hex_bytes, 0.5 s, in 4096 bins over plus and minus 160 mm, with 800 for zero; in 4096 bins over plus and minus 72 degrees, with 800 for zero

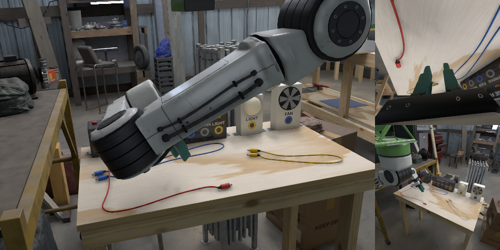R -39 415 932, 35 87 35, -70 0 72, 28. Base. Camera 1318, -2 33 94, 100 5 0

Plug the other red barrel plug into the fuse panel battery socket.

7592BD9529397F7A24B26800800800
